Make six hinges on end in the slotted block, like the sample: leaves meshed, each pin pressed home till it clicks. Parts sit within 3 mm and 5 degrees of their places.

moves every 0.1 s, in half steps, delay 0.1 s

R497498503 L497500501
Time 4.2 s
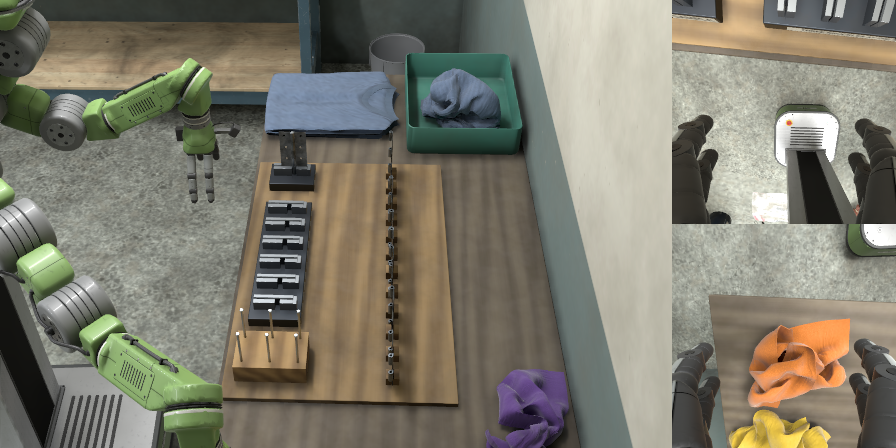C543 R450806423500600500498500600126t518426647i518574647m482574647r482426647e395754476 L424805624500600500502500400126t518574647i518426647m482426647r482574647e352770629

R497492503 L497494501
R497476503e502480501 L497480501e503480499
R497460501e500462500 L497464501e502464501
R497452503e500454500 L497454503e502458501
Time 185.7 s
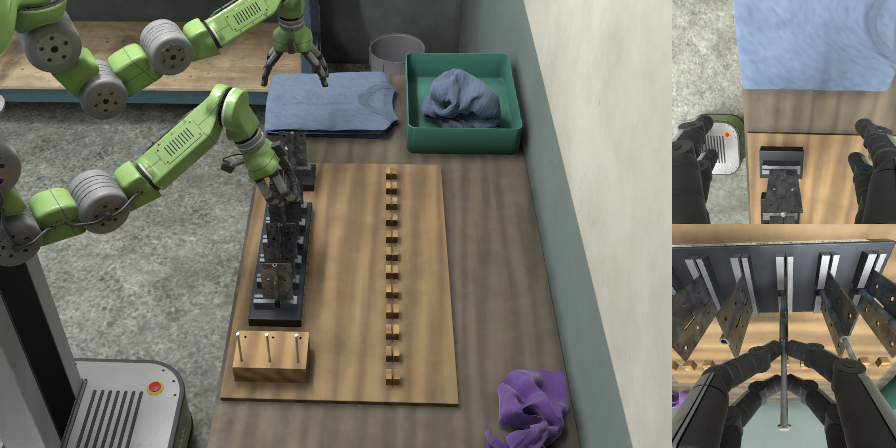C543 R473796594542590497505501600001t518492647i518509647m482506646r482493646e384766557 L473788697500600507600500496126t519574646i518426647m482426646r482574647e405743659

Rt500501500i500498500m500499500r500501500
Rt500499500i500501500m500501500r500499500
Rt500499500i500501500m500501500r500499500
Rt500498500i500502500m500502500r500498500
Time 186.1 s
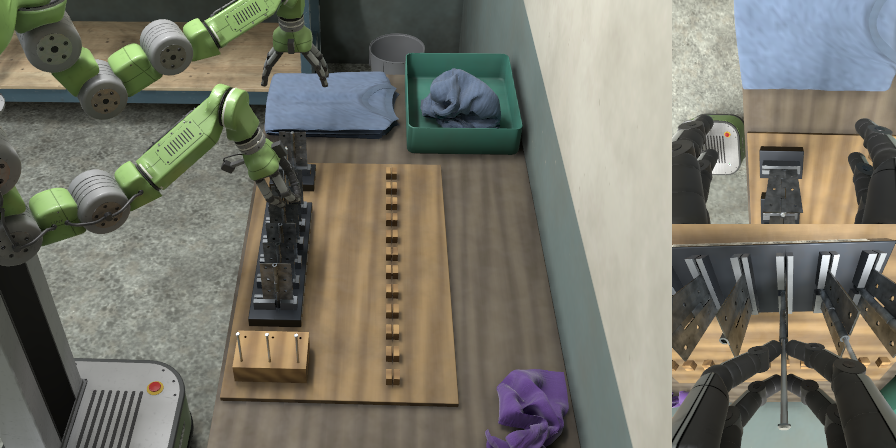C543 R473796594542591497505501600003t518491648i518510648m482507647r482492646e384765557 L473788697500600507600500496126t519574646i518426647m482426646r482574647e405743659

Rt500498500i500502500m500503500r500497500
Rt500495500i500505500m500507500r500494500
Rt500495499i500504499m500507500r500495500
Rt500497499
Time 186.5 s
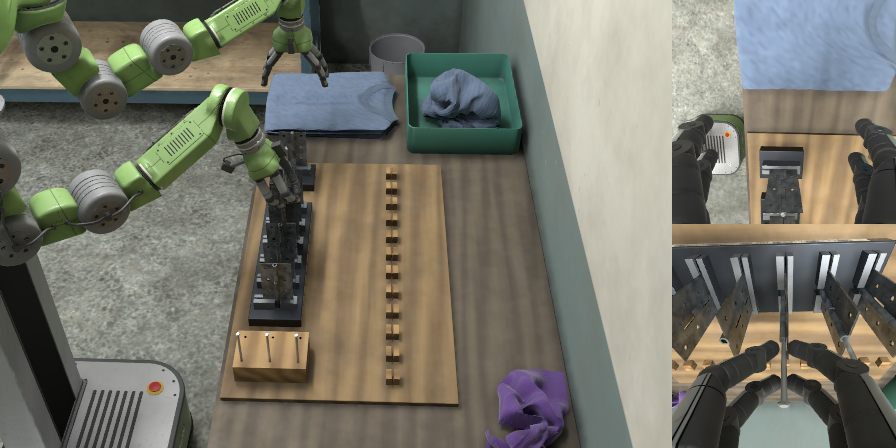C543 R473796594542590497505501600010t518487648i518513647m482511647r482488646e384765557 L473788697500600507600500496126t519574646i518426647m482426646r482574647e405743659

hold
R497494497
R497472497
R498444499
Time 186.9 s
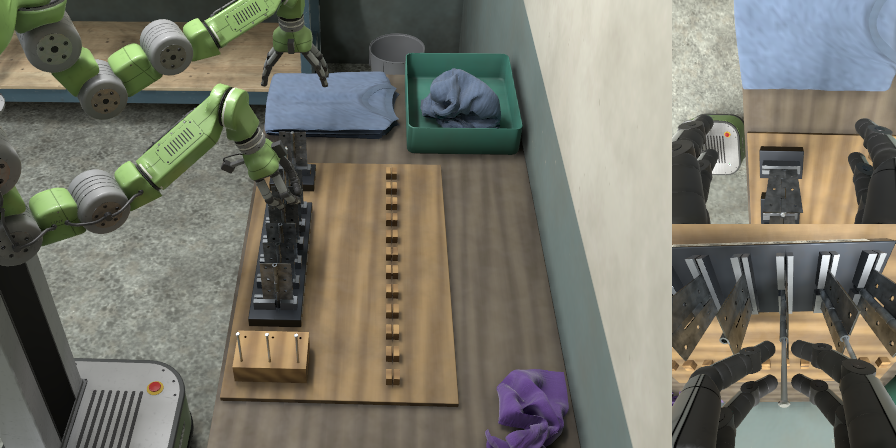C543 R473795594542590497505501600014t518485647i518515647m482515647r482486646e384765557 L473788697500600507600500496126t519574646i518426647m482426646r482574647e405743659

R498422499
R497414497
R496412486
R493424470
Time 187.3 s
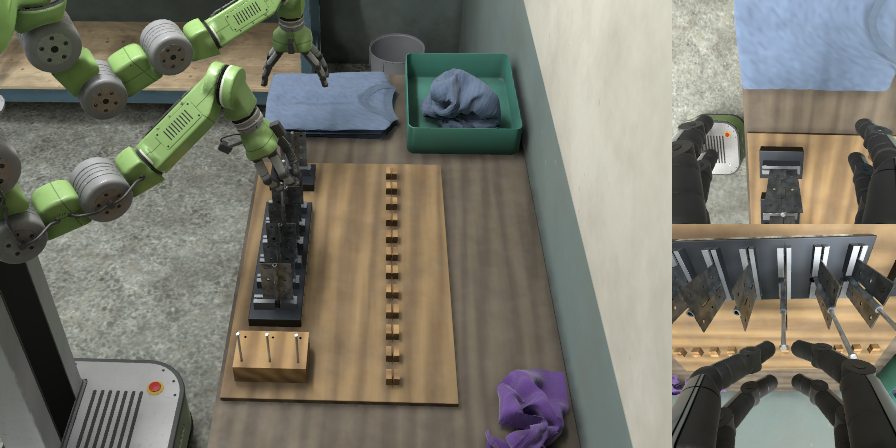C543 R472778594543590497504501600014t518485647i518515647m482515647r482485646e387755558 L473788697500600507600500496126t519574646i518426647m482426646r482574647e405743659

R484464438
R479504409
R477522394
R476524392
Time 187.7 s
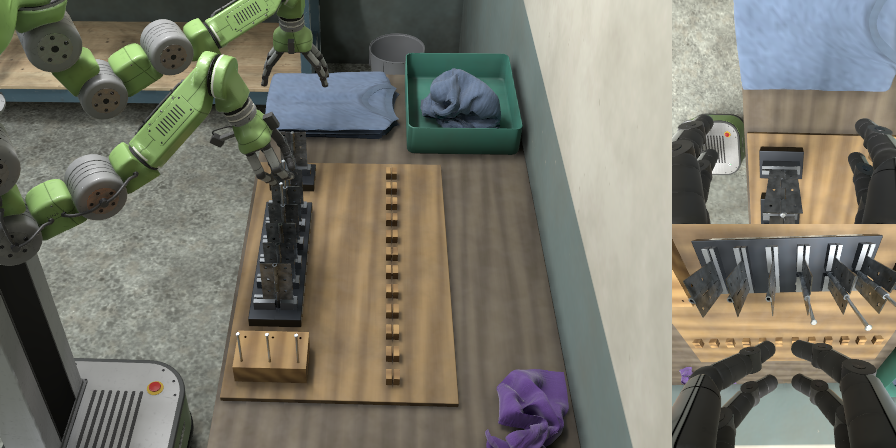C543 R470773579543590498504500600014t518485647i518515647m482515647r482485646e382757550 L473788697500600507600500496126t519574646i518426647m482426646r482574647e405743659

R475528393
R477528396
R477526396
R477526396
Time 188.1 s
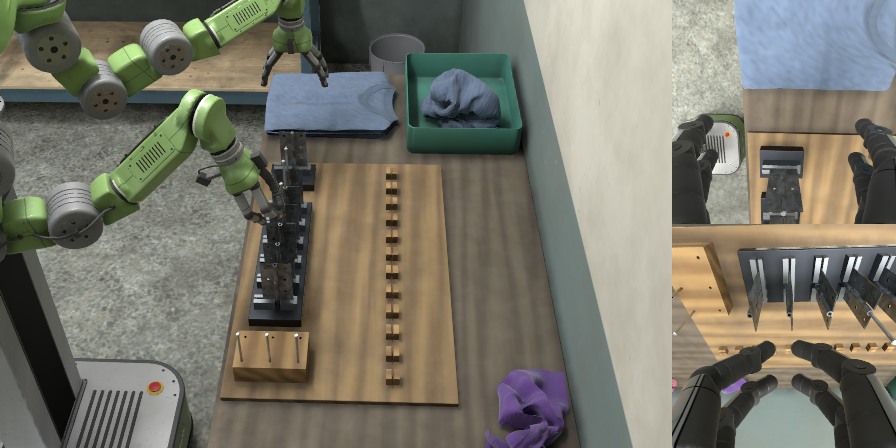C543 R465778559543590498504500600014t518485647i518515647m482515647r482485646e376762542 L473788697500600507600500496126t519574646i518426647m482426646r482574647e405743659

R477526394
R477526394
R475528395
R477532396
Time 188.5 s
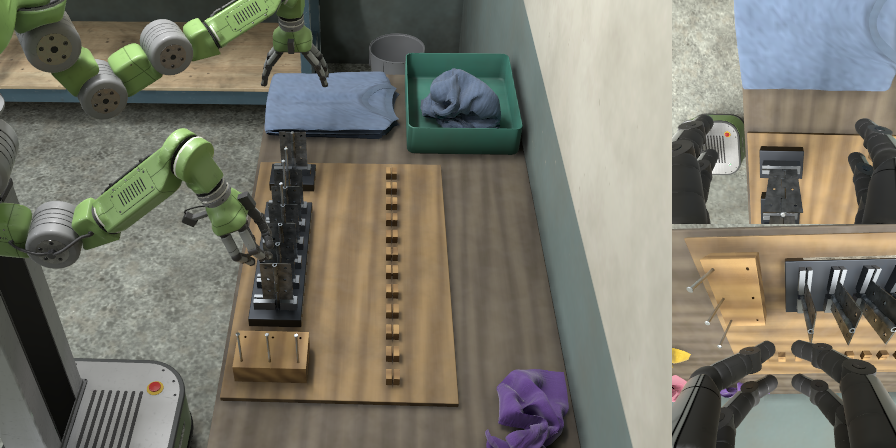C543 R461783537543590498504500600014t518485647i518515647m482515647r482485646e368767535 L473788697500600507600500496126t519574646i518426647m482426646r482574647e405743659

R479542403500500500500
R480550412
R483546429500502500500
R488536452
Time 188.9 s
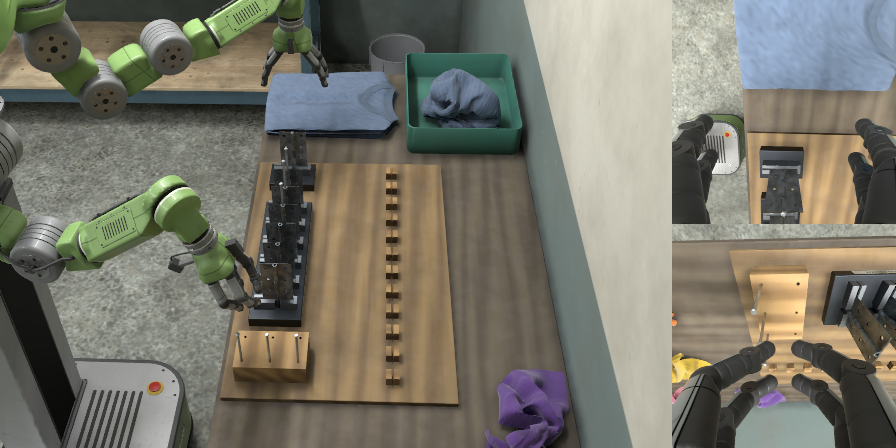C543 R456794514543591499504500600014t518485647i518515647m482515647r482485646e362773530 L473788697500600507600500496126t519574646i518426647m482426646r482574647e405743659

R493520477
hold
Re518526495
hold
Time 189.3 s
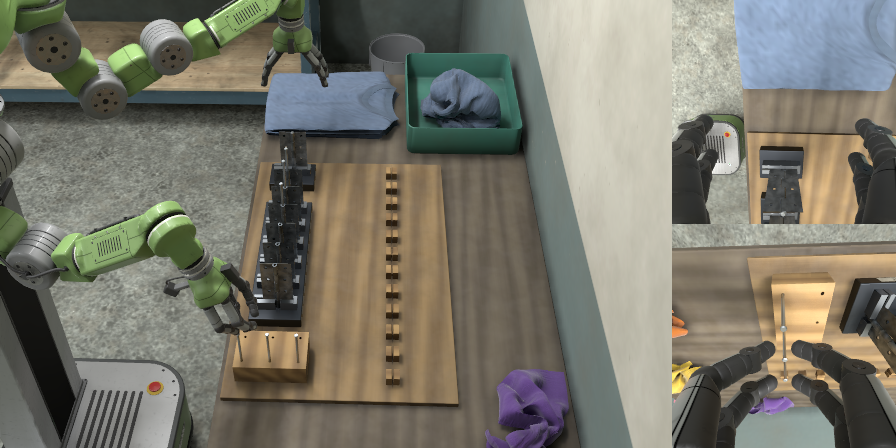C543 R455798510543590498505500600014t518485647i518515647m482515647r482485646e362776530 L473788697500600507600500496126t519574646i518426647m482426646r482574647e405743659

hold
R499526497
R499554497
R498576499
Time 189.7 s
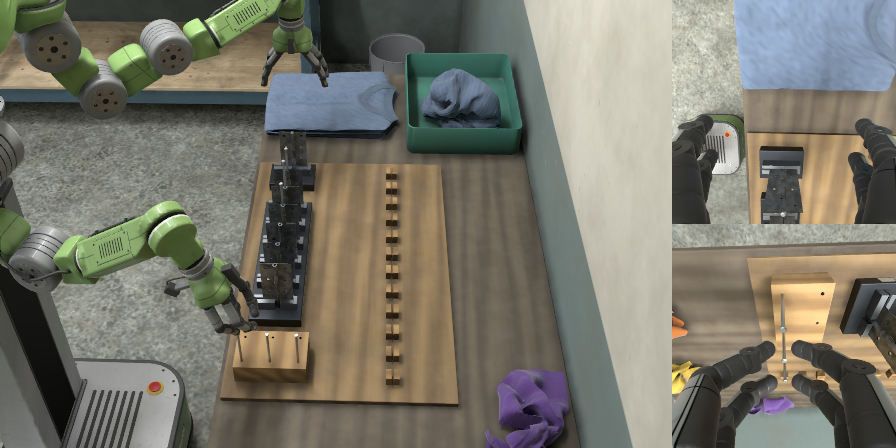C543 R455802510542591498505500600014t518485647i518515647m482515647r482485646e361779530 L473788697500600507600500496126t519574646i518426647m482426646r482574647e405743659

R498584499
R496574499
R496552499
R498528499
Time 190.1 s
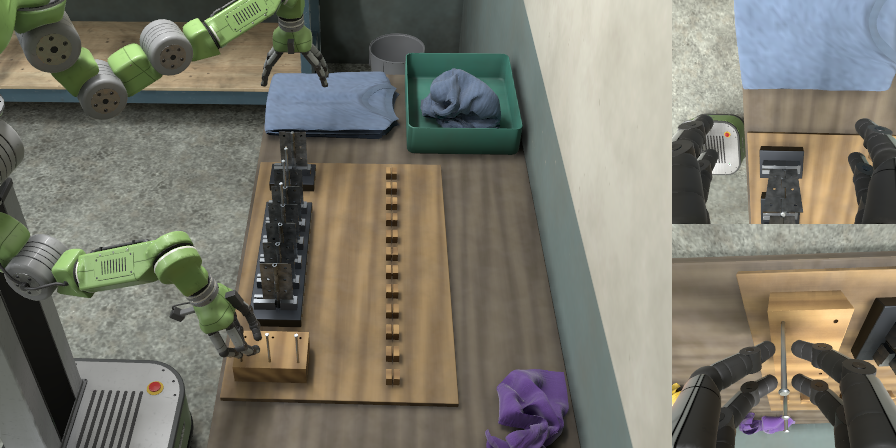C543 R455818510542591498505500600014t518485647i518515647m482515647r482485646e357784531 L473788697500600507600500496126t519574646i518426647m482426646r482574647e405743659

R498508499
hold
hold
Rt500503500i500497500m500497500r500503500e509512497
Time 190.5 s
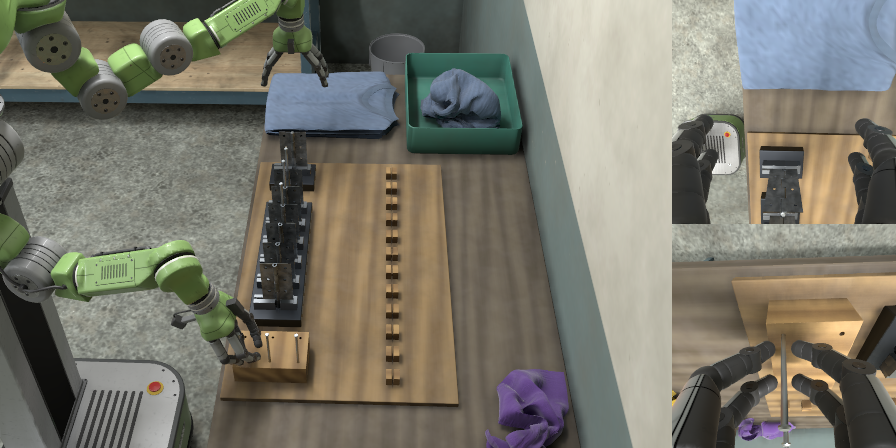C543 R455820510542591498505500600014t518485647i518515647m482515647r482485646e357785531 L473788697500600507600500496126t519574646i518426647m482426646r482574647e405743659

Rt500505500i500495500m500494500r500505500e509512497
Rt500505500i500495500
Rt500505500i500495500m500494500r500505500
Rt500505500i500495500m500494500r500505500
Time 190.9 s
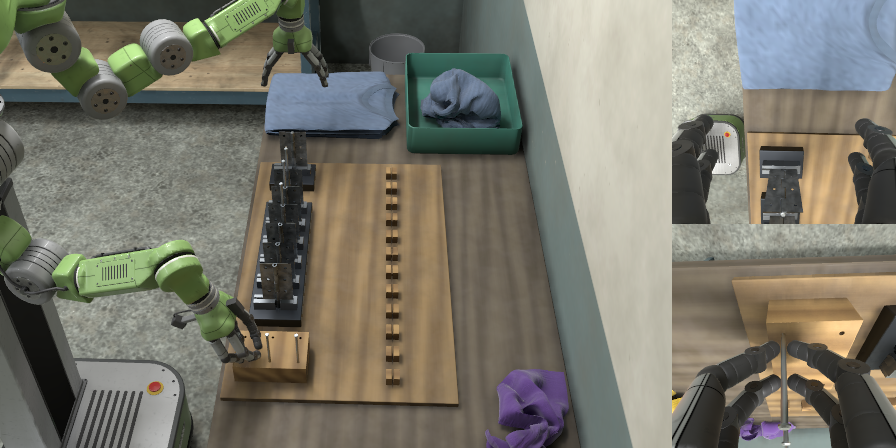C543 R455820510542591498505500600004t518490647i518510647m482509647r482490647e357786531 L473788697500600507600500496126t519574646i518426647m482426646r482574647e405743659

Rt500503500i500495500r500505500
Rt500502499i500496498m500497498r500502499
Rt500504498i500494497m500495497r500504498
hold
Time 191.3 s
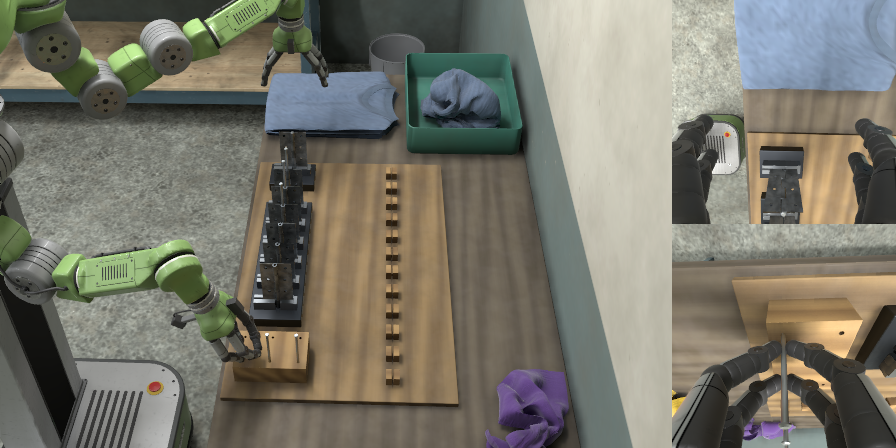C543 R455820510542591498505500600001t518491647i518509647m482506646r482493647e357786531 L473788697500600507600500496126t519574646i518426647m482426646r482574647e405743659

Rt500506498i500493498m500494498r500505498
R498494499
R498474499
R498450499
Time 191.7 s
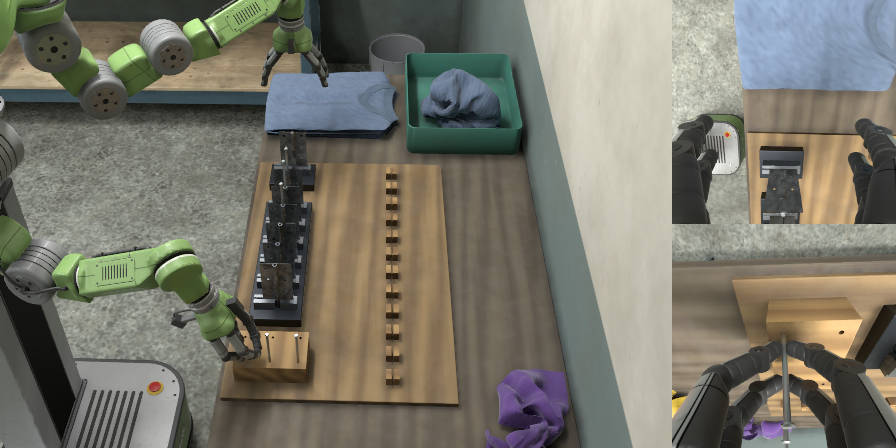C543 R455818510542591498505500600001t518492647i518509648m482505647r482493646e358785531 L473788697500600507600500496126t519574646i518426647m482426646r482574647e405743659

R498430499
R497420501
R503416516
R508420534
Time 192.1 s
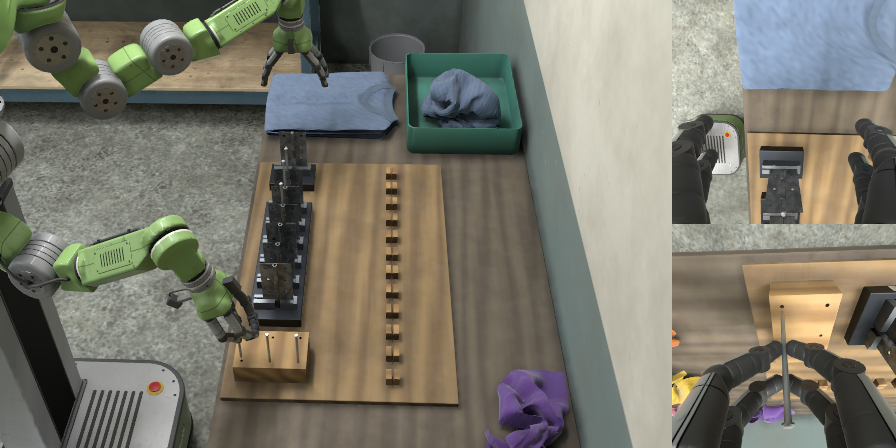C543 R455801511543590498505500600001t518492647i518509648m482505647r482493646e362779530 L473788697500600507600500496126t519574646i518426647m482426646r482574647e405743659

R511430556
R516438574
R518442581
R518442581e541474517
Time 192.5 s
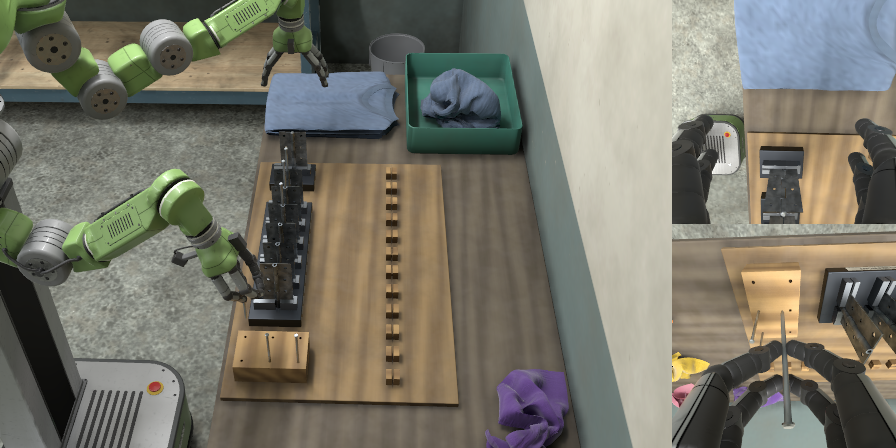C543 R459788526542590498505500600001t518492647i518509648m482505647r482493646e367772532 L473788697500600507600500496126t519574646i518426647m482426646r482574647e405743659

R518446581e546478521
R519454584e545476525
R521470591
R520488595
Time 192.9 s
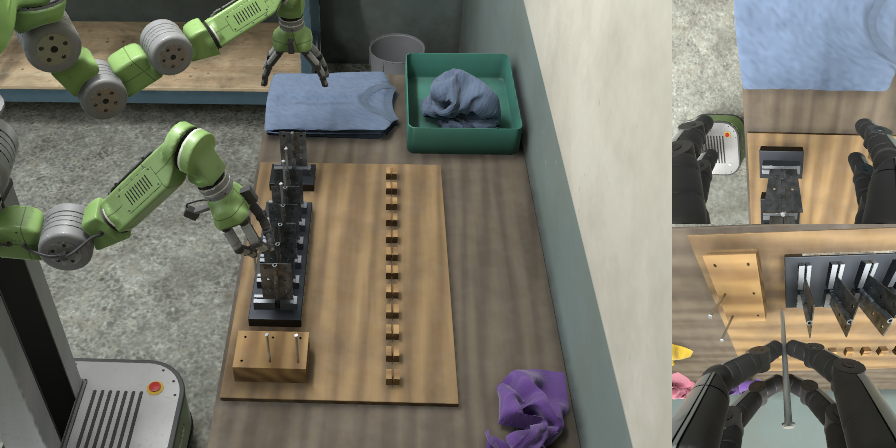C543 R464778545542591498505500600001t518492647i518509648m482505647r482493646e376767538 L473788697500600507600500496126t519574646i518426647m482426646r482574647e405743659

R520498595
R521500597
R522500595
R521500591
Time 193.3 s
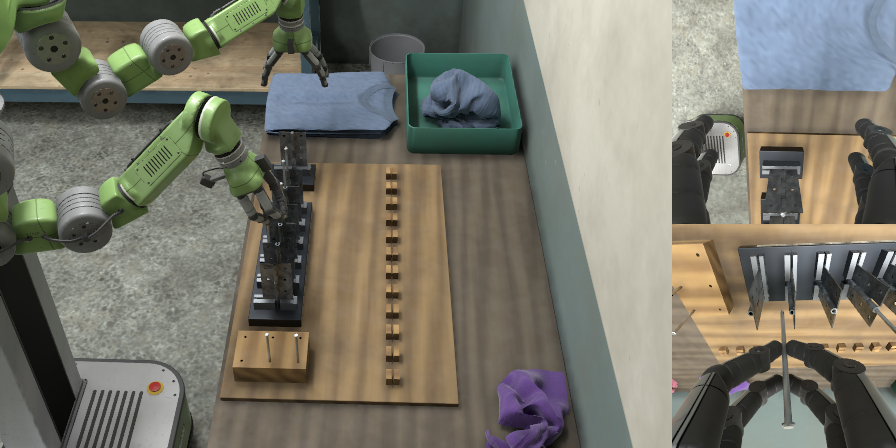C543 R468778564542591497505500600001t518492647i518509648m482505647r482493646e380765544 L473788697500600507600500496126t519574646i518426647m482426646r482574647e405743659

R517500573
R509500549
R503498524
hold
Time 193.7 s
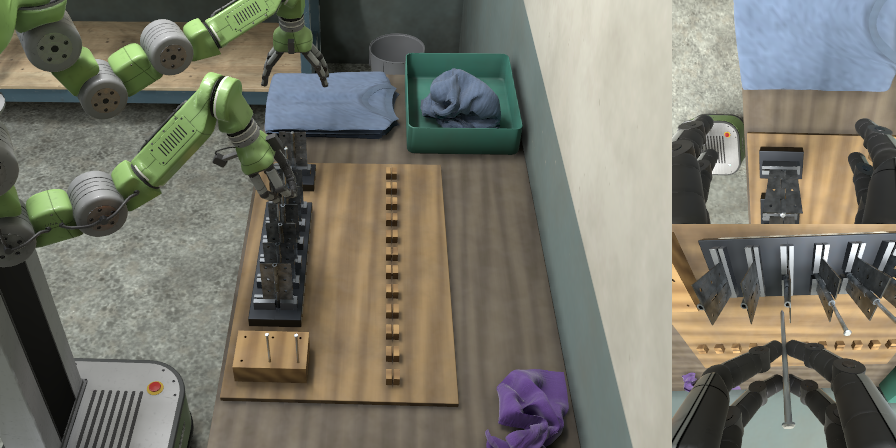C543 R472778579542591498505500600001t518492647i518509648m482505647r482493646e386762552 L473788697500600507600500496126t519574646i518426647m482426646r482574647e405743659

hold
hold
R494508498504498499500
R492516499506498500500
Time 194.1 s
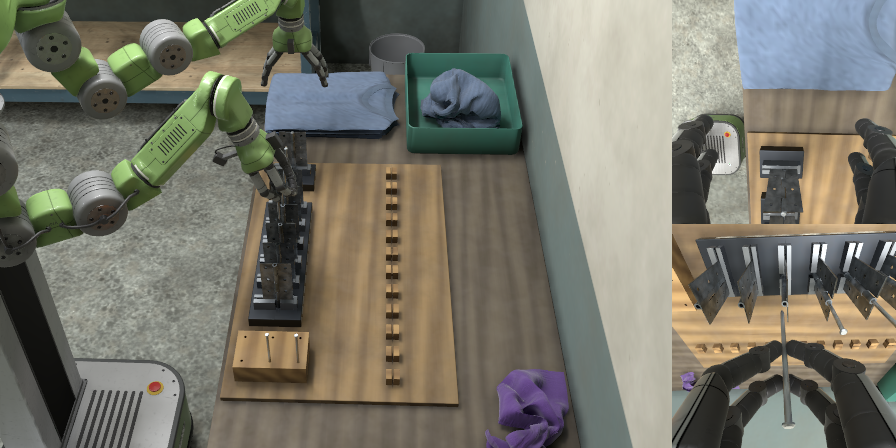C543 R472779578543590499504499600001t518492647i518509648m482505647r482493646e385762551 L473788697500600507600500496126t519574646i518426647m482426646r482574647e405743659

R494516498
R501510498
R503510499
R503510499
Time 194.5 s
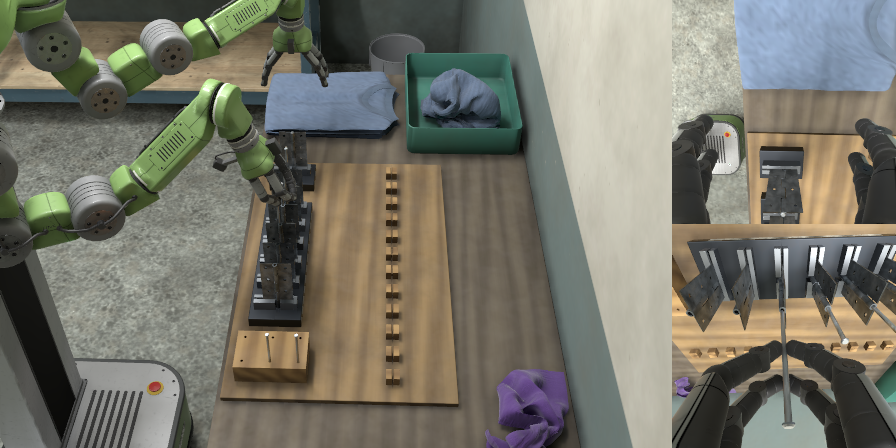C543 R472782579542591501504497600001t518492647i518509648m482505647r482493646e384764550 L473788697500600507600500496126t519574646i518426647m482426646r482574647e405743659

R501508498
R497506497t500504498i500492496
hold
R497500497
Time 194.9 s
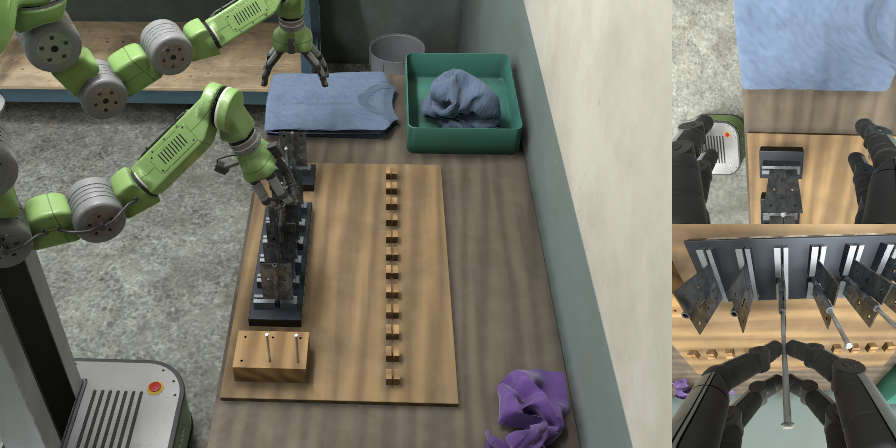C543 R472784579542591501504497600001t518492647i518508647m482505647r482493646e384765550 L473788697500600507600500496126t519574646i518426647m482426646r482574647e405743659

hold
hold
R498514499
R498530499
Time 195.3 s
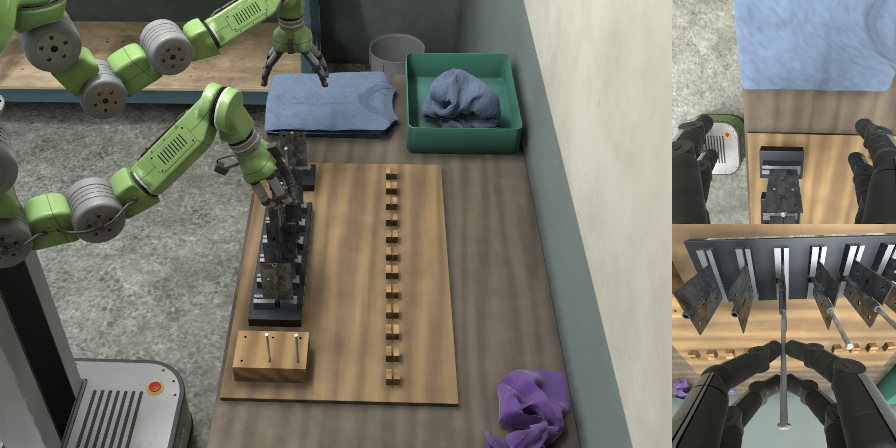C543 R472785579542591501504497600001t518492647i518508647m482505647r482493646e384766550 L473788697500600507600500496126t519574646i518426647m482426646r482574647e405743659

R497536497
R497534497
R497534497
R496530499
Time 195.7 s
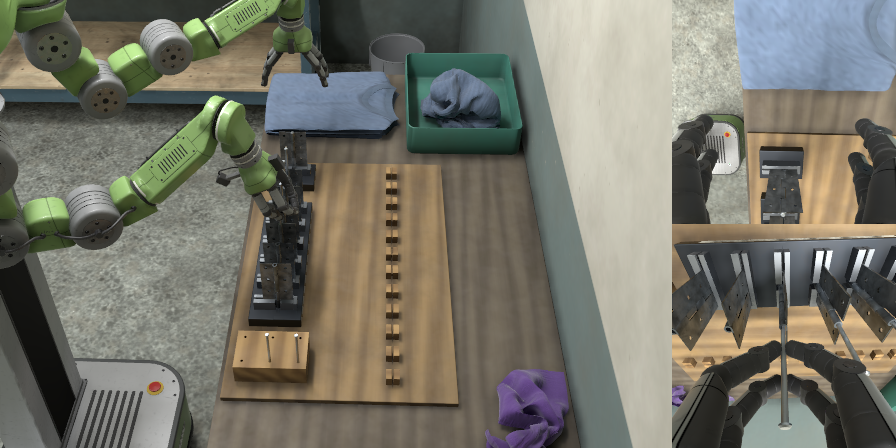C543 R472793579542591501504497600001t518492647i518508647m482505647r482493646e382770549 L473788697500600507600500496126t519574646i518426647m482426646r482574647e405743659

R499518497
hold
hold
R496498499
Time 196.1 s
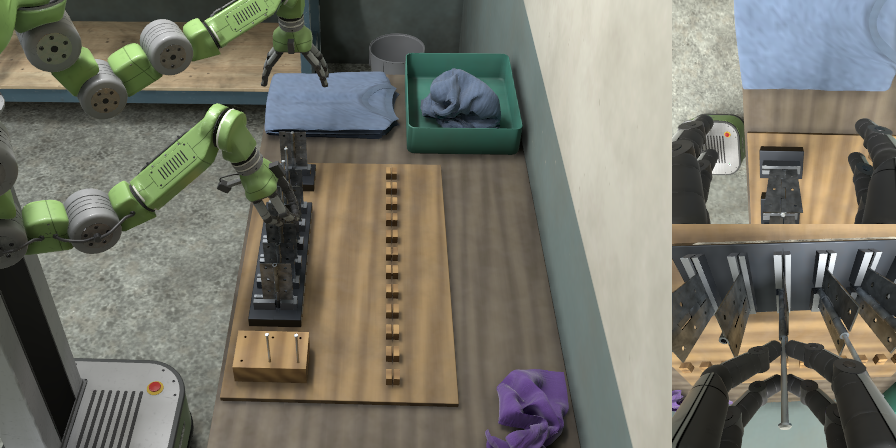C543 R472795579542591501504497600001t518492647i518508647m482505647r482493646e381771549 L473788697500600507600500496126t519574646i518426647m482426646r482574647e405743659

Rt500504498i500495498m500496498r500504498
Rt500501500i500498500m500499500r500501500
Rt500499500i500501500m500501500r500499500
Rt500499500i500501500m500501500r500499500
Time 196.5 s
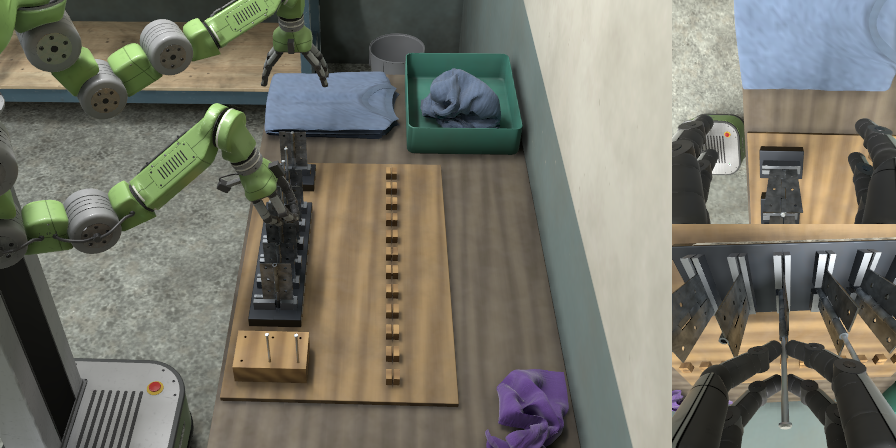C543 R472795579542591501504497600003t518491647i518509647m482506647r482492647e381771549 L473788697500600507600500496126t519574646i518426647m482426646r482574647e405743659

Rt500498500i500502500m500502500r500498500
Rt500497500i500502500m500503500r500497500
Rt500495500i500505500m500507500r500494500
Rm500507500
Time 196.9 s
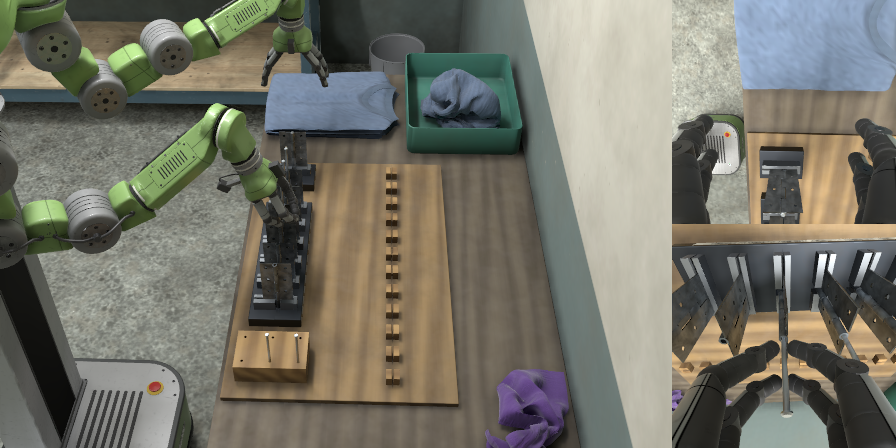C543 R472795579542591501504497600009t518487647i518512647m482510647r482489647e381771549 L473788697500600507600500496126t519574646i518426647m482426646r482574647e405743659

Rt500498499i500503499
hold
R499494497
R499472497
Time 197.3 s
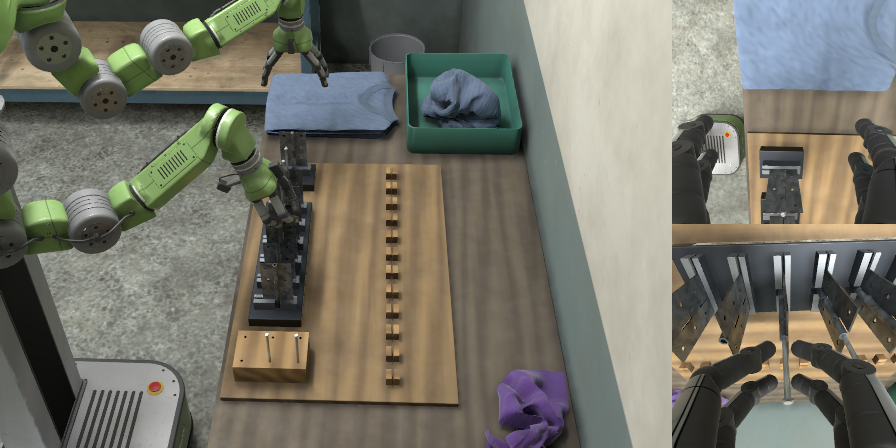C543 R472795579542591501504497600013t518485646i518515646m482515647r482485647e382771549 L473788697500600507600500496126t519574646i518426647m482426646r482574647e405743659

R497446497
R496426499
R497418497
R499414491
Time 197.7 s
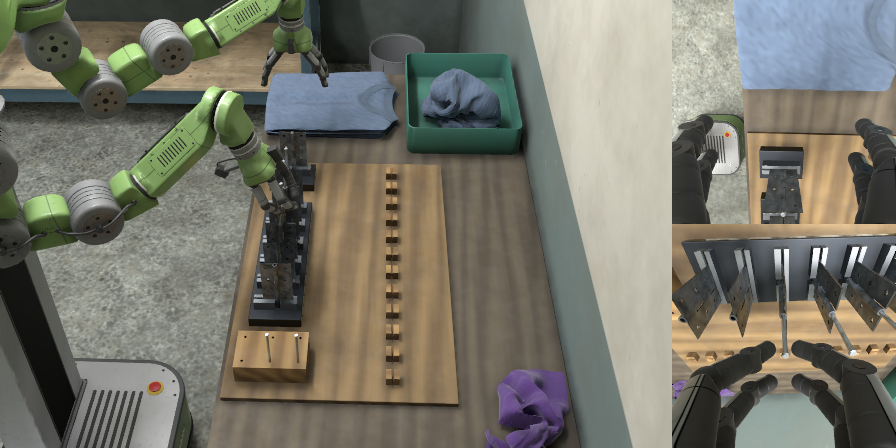C543 R472781579543590501504497600014t518485646i518515646m482515647r482485647e384763550 L473788697500600507600500496126t519574646i518426647m482426646r482574647e405743659

R497422478
R494462446
R494504412
R493526397498502499500
